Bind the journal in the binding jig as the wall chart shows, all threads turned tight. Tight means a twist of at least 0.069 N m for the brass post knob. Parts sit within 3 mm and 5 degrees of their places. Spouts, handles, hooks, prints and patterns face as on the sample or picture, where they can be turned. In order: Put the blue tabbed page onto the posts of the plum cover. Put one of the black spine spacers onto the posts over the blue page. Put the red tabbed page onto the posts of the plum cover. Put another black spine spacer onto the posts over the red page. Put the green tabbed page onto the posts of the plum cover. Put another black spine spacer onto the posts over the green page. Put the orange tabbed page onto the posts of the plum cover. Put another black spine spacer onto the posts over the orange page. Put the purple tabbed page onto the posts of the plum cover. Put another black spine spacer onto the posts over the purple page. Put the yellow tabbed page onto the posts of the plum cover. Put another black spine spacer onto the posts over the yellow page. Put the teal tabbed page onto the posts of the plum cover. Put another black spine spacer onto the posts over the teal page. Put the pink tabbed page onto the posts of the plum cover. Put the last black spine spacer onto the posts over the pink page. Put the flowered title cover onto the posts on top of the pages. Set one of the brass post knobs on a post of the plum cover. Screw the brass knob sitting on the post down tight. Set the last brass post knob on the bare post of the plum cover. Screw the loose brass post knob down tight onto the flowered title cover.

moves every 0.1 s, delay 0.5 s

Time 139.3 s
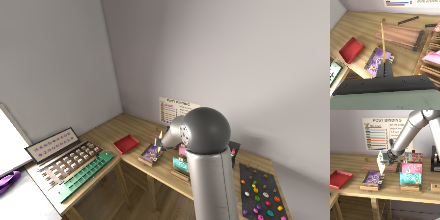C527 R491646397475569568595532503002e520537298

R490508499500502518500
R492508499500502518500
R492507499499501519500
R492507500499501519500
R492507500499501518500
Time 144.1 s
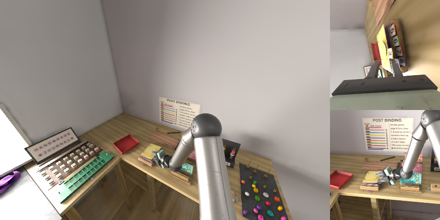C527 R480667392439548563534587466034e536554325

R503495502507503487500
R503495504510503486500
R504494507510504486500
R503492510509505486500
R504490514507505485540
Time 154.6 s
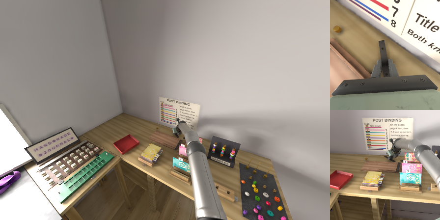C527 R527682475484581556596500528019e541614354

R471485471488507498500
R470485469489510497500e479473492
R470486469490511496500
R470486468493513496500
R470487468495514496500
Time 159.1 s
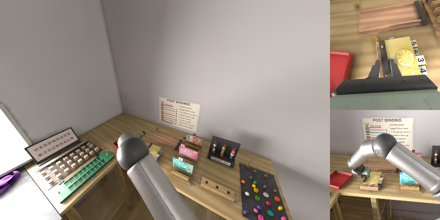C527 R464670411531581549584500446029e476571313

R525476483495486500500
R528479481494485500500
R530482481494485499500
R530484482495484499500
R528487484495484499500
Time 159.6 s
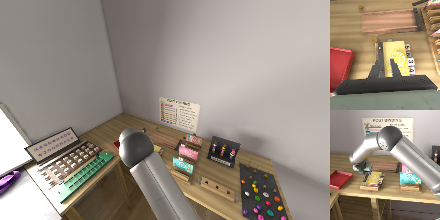C527 R469658404524584549592497460027e485557308

R527489485495484499500
R525492485495484498500
R525493486495484498500
R525495487495483499500
R524496487495483499500
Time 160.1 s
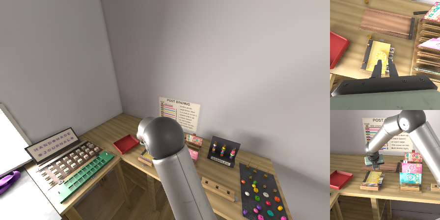C527 R483649395512588546599493487018e506542301

R523496487496483499500
R523497487496483499500
R524499488496483499500
R524501488496483499500
R524501487497483499500
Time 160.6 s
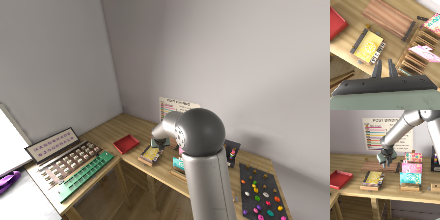C527 R499645387500592540597491522018e523536296

R525502486497482499500
R526503487497482500500
R527504487498482500500
R528505485498482500500
R529506485498482501500
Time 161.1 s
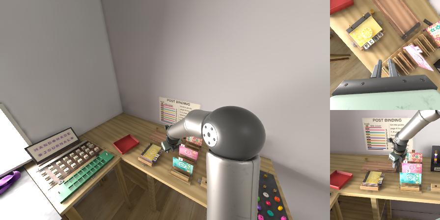C527 R511644381491594533587491549018e535533292

R529507486498483501500
R527507487499485501500
R520505489499489501500
R513503493499492500500
R506502497
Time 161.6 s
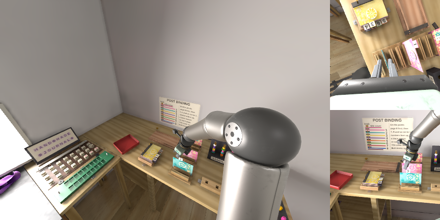C527 R527646372480595523563495578018e545533289

R502501499500499500500
hold
hold
hold
R500503500
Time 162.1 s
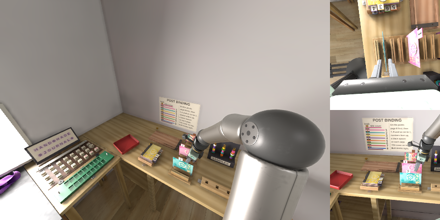C527 R537649367475595517547496588018e550534289

R499507501e507502505
R498514501
R499518501
R499519500
R500517500
R500513500
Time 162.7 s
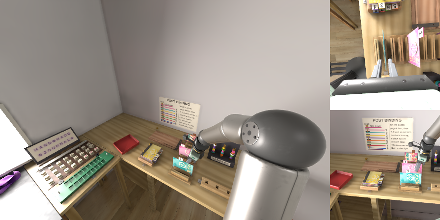C527 R537650367475595517547496588018e552534290

R500507501
hold
R500500500
R500500500500500500482
hold
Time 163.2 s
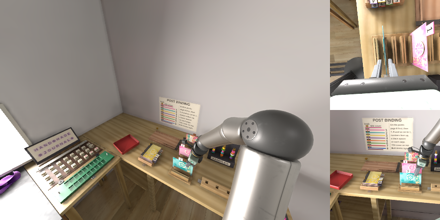C527 R536659367475595517547497588018e555537296

hold
hold
hold
hold
R500496500
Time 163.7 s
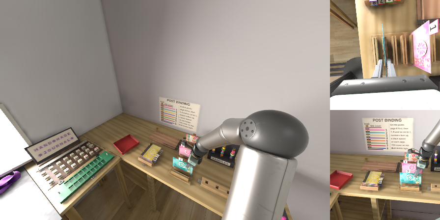C527 R536660368475595517547497588001e556538297

R498491500500500501500
R495481502501500503500
R491472504503500505500
R483465507504502507500
R476464509505504508500
R470469510503508506500
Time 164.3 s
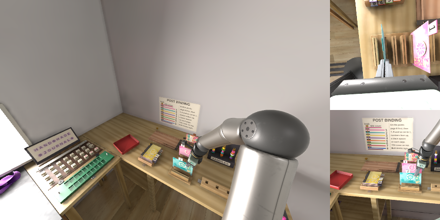C527 R536657368474595517547497588002e555537295

R467476509501512503500
R466484509500515501500
R468490508500516500500
R470495507500516501500
R473498505500516501500
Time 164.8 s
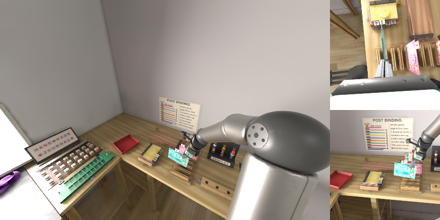C527 R525641371466590525553497584002e549532285

R477500504501517502500
R479502504501517502500
R481503504502516503500
R483503504503516504500
R485504503504516505500
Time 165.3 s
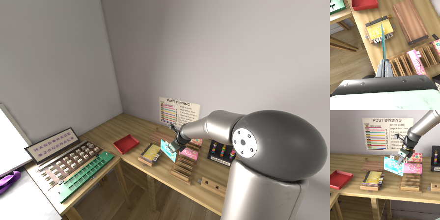C527 R508636375473590534576498565002e540531283

R487504504505516506500
R488505505505515507500
R489505504505514508500
R489506504505513510500
R490506505505512512500
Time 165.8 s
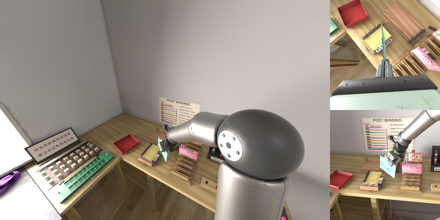C527 R498637377480587546592501539002e534531283

R491507506505511513500
R491507506505510514500
R492507507504509515500
R493508507503508515500e499505515
R493508507503507515500
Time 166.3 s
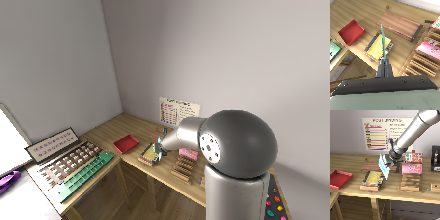C527 R491641380478577560598518512002e526531284

R492508507502505516500
R493508508502504517500
R493508508501504517500
R492509507501503517500
R493509507501502518500
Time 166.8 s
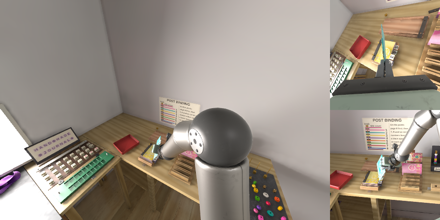C527 R487645384468565569590544499002e524534292

R493509508500502519500
R493509508499502518500
R493509508499501518500
R493509508499500518500
R493509508498499518500
